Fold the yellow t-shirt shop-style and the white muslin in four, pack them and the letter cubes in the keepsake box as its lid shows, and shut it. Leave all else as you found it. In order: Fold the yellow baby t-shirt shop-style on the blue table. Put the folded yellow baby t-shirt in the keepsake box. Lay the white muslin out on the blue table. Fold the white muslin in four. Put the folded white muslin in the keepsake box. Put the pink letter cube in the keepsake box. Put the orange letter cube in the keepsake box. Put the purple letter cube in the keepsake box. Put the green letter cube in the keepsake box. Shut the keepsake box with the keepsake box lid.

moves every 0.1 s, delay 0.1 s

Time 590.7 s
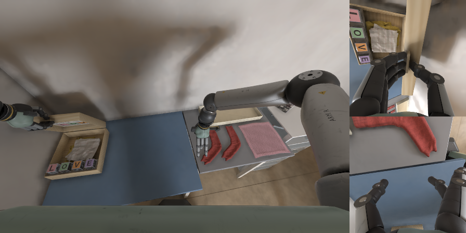C552 R538675341493600497512498401090t500446645i523599632m500553646r477603629e594557315 L355621336493589545487454588006t500512644i523489646m500489647r477489646e359553229 E500552

L501500495
L501499498
hold
L501499498t500503500i500497500m500497499r500497500
L501500496501500500500t500506500i500494500m500494499r500494500
L501501494503500500500t500508500i500492500m500492499r500492500
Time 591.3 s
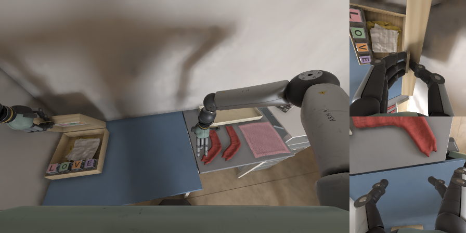C552 R538675341493600497512498401090t500446645i523599632m500553646r477603629e594557315 L355621334493589546487454588009t500514645i523488646m500488647r477488646e359554227 E500552

L502502493503500501500m500494500
L502502493503500501500t500502500i500498500m500498500r500498500
L502502494503500500500t500503500i500497500m500497500r500497500
L502502495503501500500t500506500i500494500m500494500r500494500
L501502495503500501500t500508500i500492500m500492500r500492500
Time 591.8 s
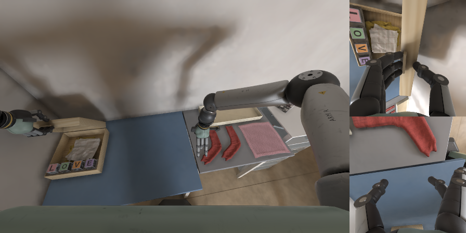C552 R538675341493600497512498401090t500446645i523599632m500553646r477603629e594557315 L356623332492586550487449585023t500521645i523480646m500480646r477480646e360556221 E500552

L502502494502500501500
L502502494
L502502494501500500500
L502502494
L502502494501500500500
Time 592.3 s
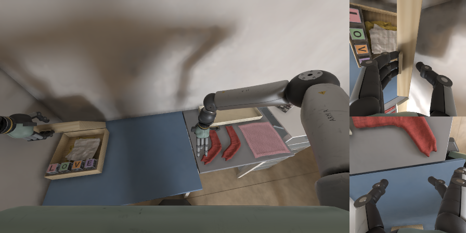C552 R538675341493600497512498401090t500446645i523599632m500553646r477603629e594557315 L356625329492585553488447584038t500528645i523473646m500473646r477473646e361557217 E500552

L502502494501500500500
L502502494501500500500
L502502495501500500500
L502502495501500500500t500501500
L502502494501500500500
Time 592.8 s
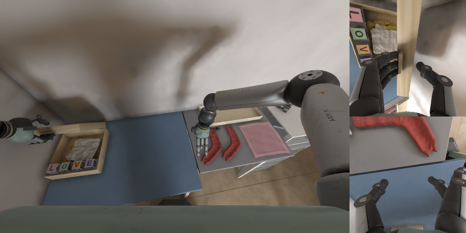C552 R538675341493600497512498401090t500446645i523599632m500553646r477603629e594557315 L356627327492584554487445583038t500528645i523473646m500473646r477473646e361557213 E500552

L502502494
L502502494501500500500
L501502494
L501502494501500501500
L502502494
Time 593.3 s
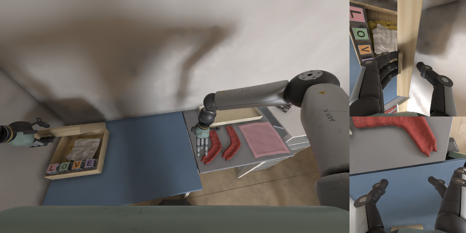C552 R538675341493600497512498401090t500446645i523599632m500553646r477603629e594557315 L357629324491583555488444582039t500529645i523473646m500473646r477473646e362558210 E500552

L502502495501500500500
L502502495501500500500
L502502495501500500500
L502502495501500500500
L502503494501500500500e502505495
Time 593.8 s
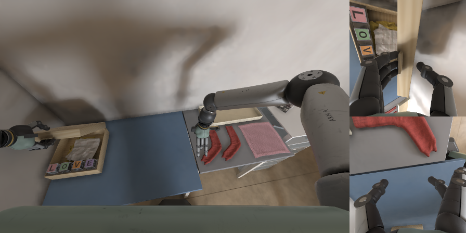C552 R538675341493600497512498401090t500446645i523599632m500553646r477603629e594557315 L357630322491582557488443581039t500529645i523473646m500473646r477473646e363558207 E500552

L502503494
L502502495501500500500
L502503495
L502502495501500501500
L501502494
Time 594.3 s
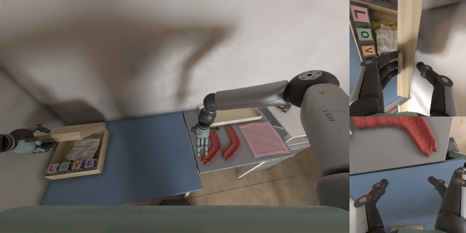C552 R538675341493600497512498401090t500446645i523599632m500553646r477603629e594557315 L358633320491581558488441580039t500529645i523473646m500473646r477473646e365560204 E500552

L501503494501500500500
L502503495i500499500
L502503495501500500500
L502503495
L502503495501500500500
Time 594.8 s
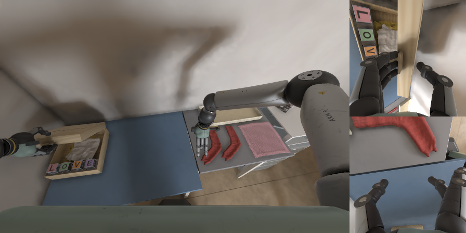C552 R538675341493600497512498401090t500446645i523599632m500553646r477603629e594557315 L358635318491580559488440579039t500529645i523472646m500472646r477473646e366561201 E500552

L502502495m500500501
L502502495t500501500r500499500
L502503495501500500500
L501503495
L501503495501500500500m500500499
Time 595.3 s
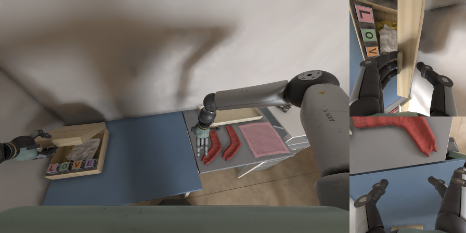C552 R538675341493600497512498401090t500446645i523599632m500553646r477603629e594557315 L358638315491580560488439579040t500530645i523472646m500472647r477471646e367561198 E500552

L502503496
L502503495501500501500
L502503495
L501503495501500500500m500501500
L501503495i500501500
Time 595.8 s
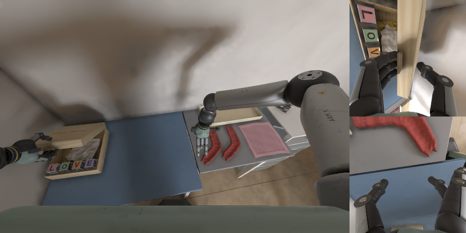C552 R538675341493600497512498401090t500446645i523599632m500553646r477603629e594557315 L359640313491579561488438578041t500530645i523471646m500471646r477471646e368561196 E500552

L501503495
L502503496501500500500e502505497
L502503496
L502503495
L502503495501500501500
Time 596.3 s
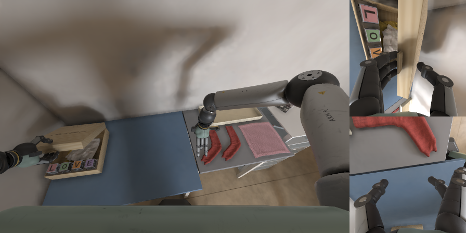C552 R538675341493600497512498401090t500446645i523599632m500553646r477603629e594557315 L359642312491578562488437577041t500530645i523472646m500471647r477471646e369563194 E500552

L502504496
L501503496
L501503496501500500500
L501504495
L502503496
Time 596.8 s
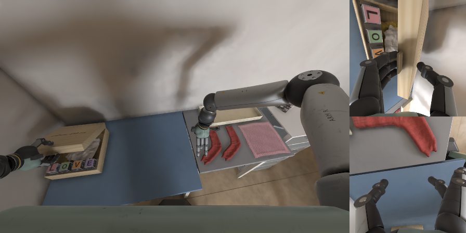C552 R538675342493600497512498401090t500446645i523599632m500553646r477603629e594557315 L359645310490577563488436576041t500530645i523472646m500471647r477471646e370563192 E500552

L502503496
L501503496501500500500t500501500i500500501
L501504496
L502504496501500500500
L502503496i500500499
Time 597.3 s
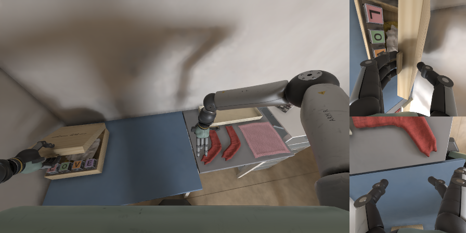C552 R538675342493600497512498401090t500446645i523599632m500553646r477603629e594557315 L359647308490576564488436576041t500530645i523471647m500471647r477471646e371564191 E500552

L501503496i500500499
L501504496
L502504496501500501500
L502503496e503506497
L502504496501501500500m500499500r500499500e502505498
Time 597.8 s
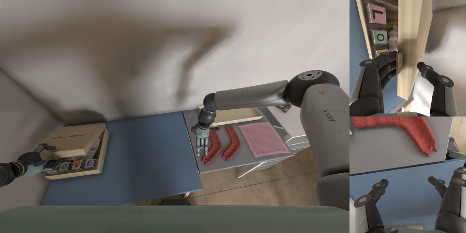C552 R538675342493600497512498401090t500446645i523599632m500553646r477603629e594557315 L359650307490576565489435575042t500530645i523471647m500471647r477471646e372565189 E500552

L501504496m500499500
L501504496501500500500
L502503496m500501500
L502503496m500501500
L501503497
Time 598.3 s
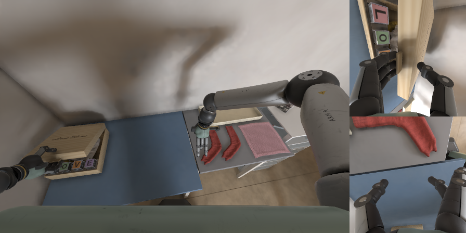C552 R538675342493600497512498401090t500446645i523599632m500553646r477603629e594557315 L360653305490575566489434574043t500530645i523470647m500470647r477470646e373566188 E500552

L501504497
L502504496501500500500t500501500i500499500
L502504496
L501504497501500501500
L501504497
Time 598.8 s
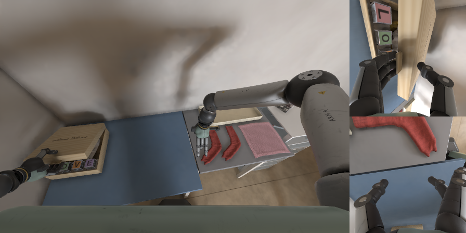C552 R538675342493600497512498401090t500446645i523599632m500553646r477603629e594557315 L360655304490574566489433573043t500531645i523470647m500470647r477470646e373566188 E500552

L501503497501500500500t500501500m500500499
L502504497
L502504497501500500500
L501504497e502505498
L501504496r500499500
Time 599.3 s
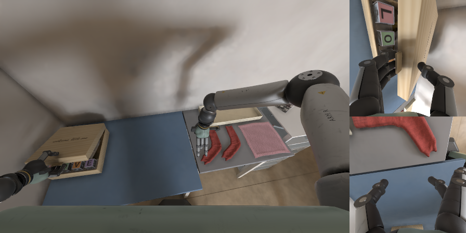C552 R538675342493600497512498401090t500446645i523599632m500553646r477603629e594557315 L360658303490573567489432572045t500532645i523469647m500469646r477470646e374568187 E500552

L502504496501500500500m500500501
L502504497
L501504497
L501504497501500501500m500501500
L501504497
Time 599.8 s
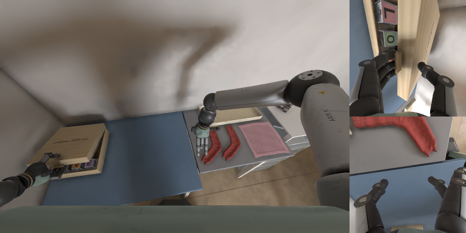C552 R538675342493600497512498401090t500446645i523599632m500553646r477603629e594557315 L360662301490572569490431571046t500532645i523469647m500469647r477469647e375569187 E500552

L501504497
L501504497501500500500
L501503498i500501500
hold
Lm500501499
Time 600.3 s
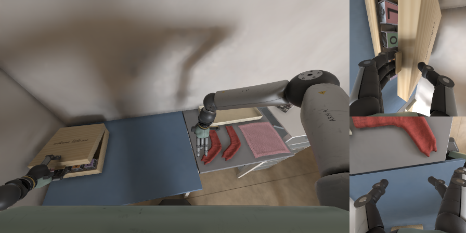C552 R538675342493600497512498401090t500446645i523599632m500553646r477603629e594557315 L360664301490571569489430571045t500532645i523469647m500469647r477469647e375570186 E500552

Lr500501500
Li500502500
hold
Lm500502500
hold
L500498500
hold
L500499500
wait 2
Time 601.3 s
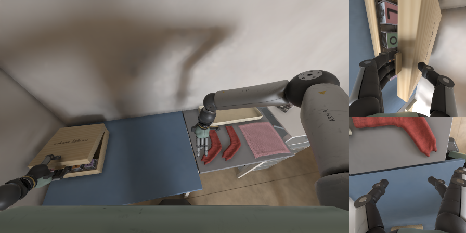C552 R538675342493600497512498401090t500446645i523599632m500553646r477603629e594557315 L360664301490571569489430571045t500532645i523470647m500469646r477469647e375570187 E500552

R501499499 L501498499i500501499
hold
Re501502500 L501498499e501505498
R501499499e502504500 L501498499e501507497
Re502504500 Le501507497
Re503504499 Le501508497
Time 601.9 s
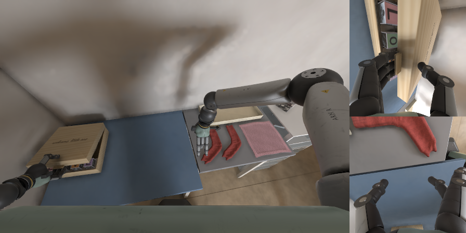C552 R538671342493600497512498401090t500446645i523599632m500553646r477603629e595555315 L360660301490571569489430571045t500532645i523470646m500470646r477469647e375569185 E500552

R501498499e503506499 Le501509496
Re503507499 L501498499e501510496
Re503506499 Li500500501e500509497
Re503507499 Le500510496
Re503508498 Le501513496
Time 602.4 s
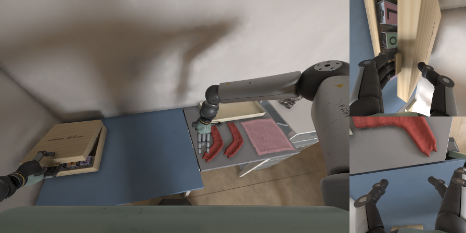C552 R538660341493600497512498401090t500446645i523599632m500553646r477603629e597547314 L360649301490571569490430571045t500532645i523469647m500470646r477469647e376564183 E500552

Re503509498 Lm500501500e502515495
Re503509498 Le502515496
R501500499e502509498 Le501514497
Re501508499 L501499500m500501500e500511498
Re501506499 Le500510499
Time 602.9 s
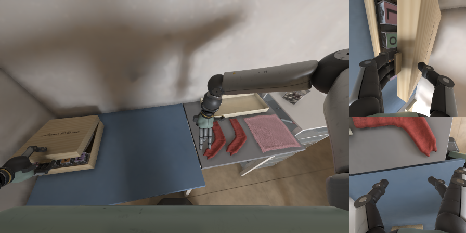C552 R538649342493600497512498401090t500446645i523599632m500553646r477603629e599541313 L360639301490571569490430571045t500532645i523469647m500469647r477469647e377560180 E500552

R501500500e501505499 Le500508499
Re501504499 Lm500501500
L501499499
hold
hold
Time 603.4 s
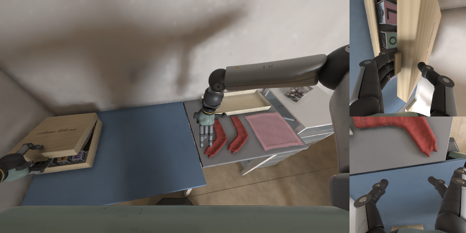C552 R538646342493600497512498401090t500446645i523599632m500553646r477603629e600539312 L360635301490571569490430571045t500532645i523469647m500469647r477469647e378560179 E500552

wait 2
Lt500501500i500500499r500499500
L501501498m500501500
L501503498m500501500
L502504497m500501500
L502504497m500500499
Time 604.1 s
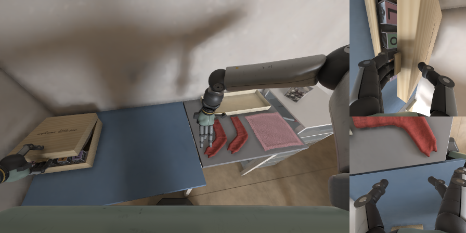C552 R538646342493600497512498401090t500446645i523599632m500553646r477603629e600539312 L360637301490571569490430571046t500532645i523469646m500469647r477468647e378560179 E500552

L502504497
L502504498
L501504498m500501500
L501504498t500501500i500500501m500500501
L501504498
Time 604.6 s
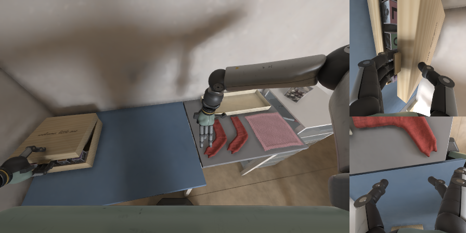C552 R538646342493600497512498401090t500446645i523599632m500553646r477603629e600539313 L360640300490571569490430571047t500532645i523468647m500468646r477468647e378561179 E500552

L501504498
L501504498t500501500e501506499
L501504498i500500499e501506500
L501505498t500501500m500500499r500499500
L501505498t500501500
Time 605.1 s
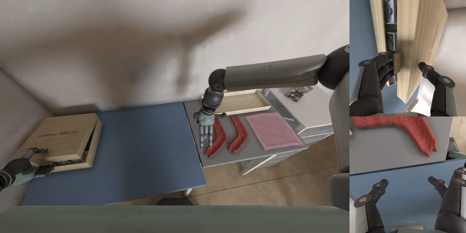C552 R538646342493600497512498401090t500446645i523599632m500553646r477603629e600539313 L360644299490571569490430571049t500533645i523467647m500467647r477467647e378562179 E500552

L501504498
L501504498t500502500i500499500
L501504498
L501504499m500499500
L502504499i500499500r500499500
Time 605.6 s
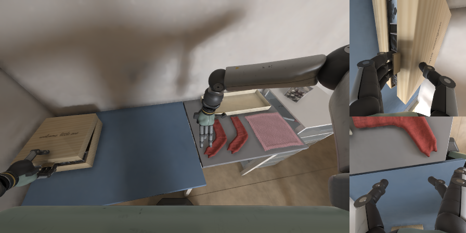C552 R538646342493600497512498401090t500446645i523599632m500553646r477603629e600539313 L360646299490571569490430571051t500535645i523466647m500466646r477467647e378563180 E500552

L501504498
L501504498t500501500m500499500r500499500
L501504499r500499500
L501504499
L501504499t500501500i500499500r500499500
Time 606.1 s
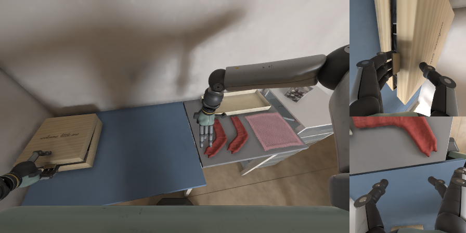C552 R538646342493600497512498401090t500446645i523599632m500553646r477603629e600539313 L360650299490571569489430571053t500536645i523465647m500465646r477465647e378564181 E500552

L501504499
L501504499t500502500r500499500
L501504499
L501504499
L502504499
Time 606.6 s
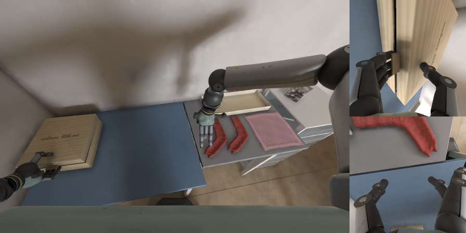C552 R538646342493600497512498401090t500446645i523599632m500553646r477603629e600539313 L360652299490571569490430571055t500537645i523464647m500464647r477464647e377565182 E500552

Le501505500
Li500501500r500501500
hold
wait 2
L501499499
L501500499
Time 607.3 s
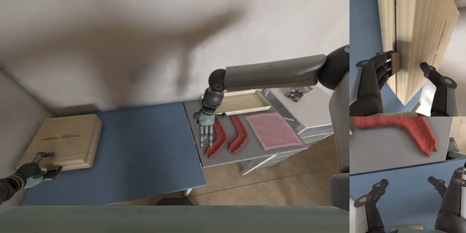C552 R538646342493600497512498401090t500446645i523599632m500553646r477603629e600539312 L361653299490571569490430571056t500537645i523464647m500464647r477464647e378566181 E500552

L501500498
L501500498i500502500
L501501498
hold
L501500499
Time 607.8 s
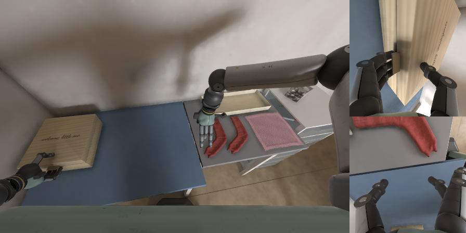C552 R538646342493600497512498401090t500446645i523599632m500553646r477603629e600539312 L361654299490571569490430570056t500537645i523465647m500464647r477464647e378566181 E500552

L501500499
L500501499m500501500
hold
L501500499
L502501499i500499500
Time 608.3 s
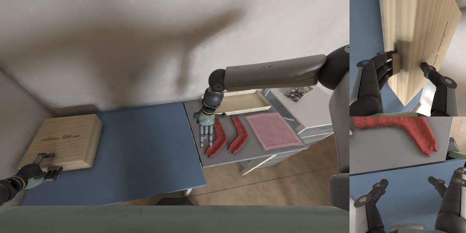C552 R538646342493600497512498401090t500446645i523599632m500553646r477603629e600539312 L360655299490571569490430571055t500537645i523465647m500465647r477465647e377567182 E500552

L501501499i500499500
hold
L501501499
Lt500499501
hold
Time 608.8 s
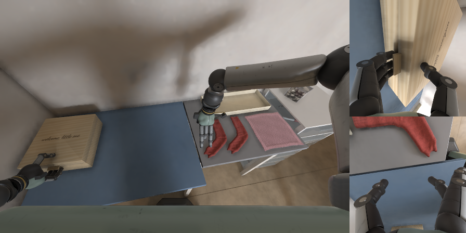C552 R538646342493600497512498401090t500446645i523599632m500553646r477603629e600539313 L360655299490571570490430570056t500538645i523465647m500465647r477465647e377567182 E500552

L501499499
hold
Lt500498500
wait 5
L501501499
Lt500498500
L501501499
L501502499
Lt500497499
L501502499
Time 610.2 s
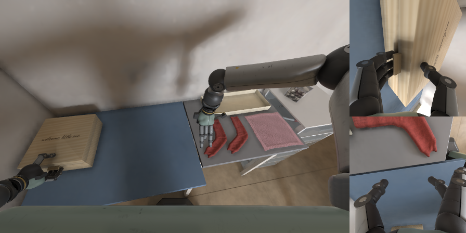C552 R538646342493600497512498401090t500446645i523599632m500553646r477603629e600539313 L360656299489571570490429570056t500538645i523465647m500465647r477465647e377567182 E500552

L501503499
L501503499
L501503499t500496500
hold
L501504499t500495500
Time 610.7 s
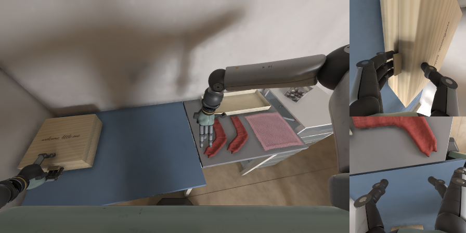C552 R537646342493600497512498401090t500446645i523599632m500553646r477603629e599539313 L360656299489570570490429570056t500539644i523465647m500465647r477465647e377567182 E500552

hold
L500499499500500500500t500494500
L501499499499500500500
hold
hold
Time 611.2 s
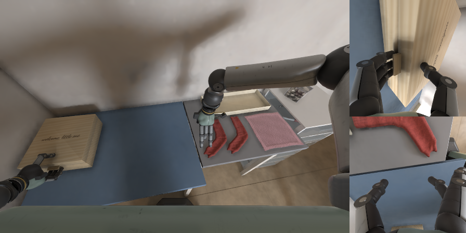C552 R538646342493600497512498401090t500446645i523599632m500553646r477603629e600539313 L360655299489570570490429570055t500537645i523465647m500465647r477465647e377567182 E500552

L501501498t500496501
hold
Rt500499500 Lt500497501i500499500m500499500r500499500
Rt500496500m500503501 L502500496498500500500t500501500i500495500m500495500r500495500
Rt500499500m500501501 L502498493497500499500t500498500i500499500m500499500r500499500
Rt500496500m500503500 L502498490497501499500t500501500i500497500m500496500r500497500
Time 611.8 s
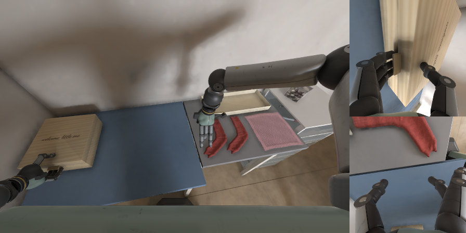C552 R538646342493600497512498401093t500444645i523599632m500555647r477603629e600539313 L361655298490572569489430571059t500538646i523462647m500462647r477462647e377566181 E500552

Rt500499500m500501500 L503497489497501500500t500500499i500499500m500499500r500499500
Rt500495500m500504500 L504497490497500500500t500504499i500496500m500496500r500496500
Rt500499500m500501500 L503497492497500499500t500501499i500499500m500499500r500499500
Rt500496500m500503500 L503496493496500499500t500505500i500497500m500497500r500497500
Rt500499500m500501500 L503494494496500500500t500502500i500499500m500499500r500499500
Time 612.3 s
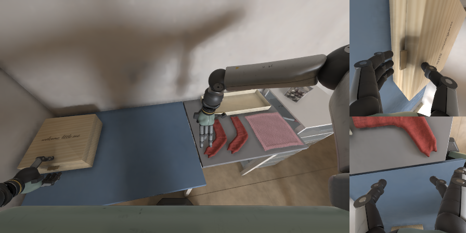C552 R538646342493600497512498401098t500441645i523599632m500557647r477603629e600539313 L362654293491575565489434575063t500540645i523460647m500460647r477460647e378562180 E500552

Rt500495500m500504500 L503493495496500500500t500505500i500496500m500496500r500496500
Rt500499500m500501500 L504491495496500499500t500502500i500499500m500499500r500499500
Rt500496500m500504500 L504490496496500499500t500505500i500496500m500496500r500496500
Rt500499500m500501500 L504489497496500500500t500502500i500499500m500499500r500499500e498496503
Rt500495500m500504500 L504489498496500500500t500505500i500496500m500496500r500496500
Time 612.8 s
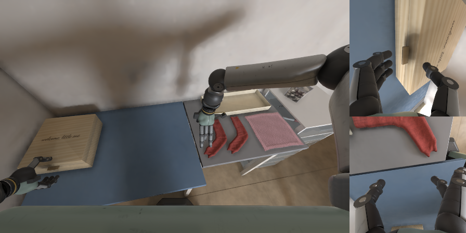C552 R538646342493600497512498401106t500438645i523599632m500561647r477603629e600539313 L363650291492580559488441580070t500545645i523457647m500457647r477457647e377558181 E500552

Rt500499500m500501500 L503490498496500499500t500501500i500499500m500499500r500499500
Rt500496500m500504500 L504490499496500499500t500504500i500496500m500496500r500496500
Rt500499500m500501500 L504490500496500500500t500501500i500499500m500499500r500499500
Rt500496500m500504500 L504491500496500500500t500505500i500495500m500495500r500495500
Rt500499500m500501500 L504491500496500499500t500501500i500499500m500499500r500499500
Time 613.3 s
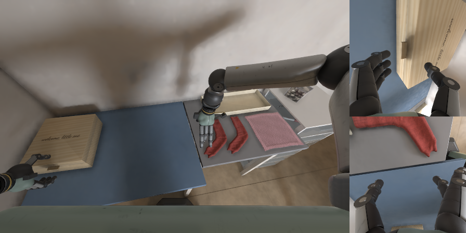C552 R538646342493600497512498401114t500434645i523599632m500565647r477603629e600539313 L365645291493585552488448584077t500548645i523453647m500453647r477453647e374554183 E500552

Rt500496500m500504500 L504491500497500499500t500505500i500496500m500496500r500496500
Rt500499500m500501500 L504490500497500500500t500501500i500499500m500499500r500499500
Rt500496500m500504500 L504490501496500500500t500504500i500496500m500496500r500496500
Rt500494500m500506500 L504491501496500500500t500507500i500493500m500493500r500493500
Rt500494500 L503494500t500510500i500490500m500490500r500490500
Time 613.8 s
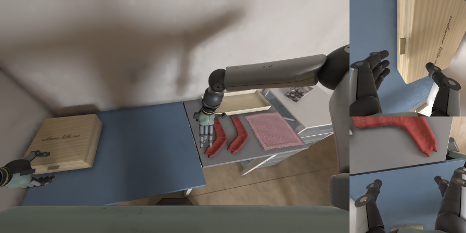C552 R538646342493600497512498401122t500430645i523599632m500569647r477603629e600539313 L367641291493588546487453587084t500552645i523450647m500450647r477450647e372551187 E500552

L502497499499500500500t500513500i500489500m500489500r500489500
Lt500512500i500488500m500489500r500489500
Lt500511500i500489500m500489500r500489500
Lt500509500i500489499r500492500
R501499499 Lt500509500i500492500m500491500r500492500
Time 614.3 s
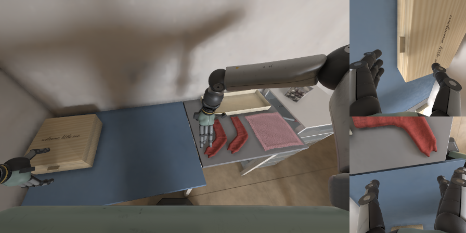C552 R538646342493600497512498401126t500425645i523599632m500574647r477603629e600539312 L367640291493589545487454588117t500567645i523432647m500433647r477433647e372551188 E500552

R501496499e500496500 L501495499i500495500e500498500
R501489499e499489501 L501488499e500492501
R501481499e499482501 L501481499t500502500r500499500e499483501
R501475499e499477500 L501475499e499476502
R501474499e500478499 L501473499e500479501
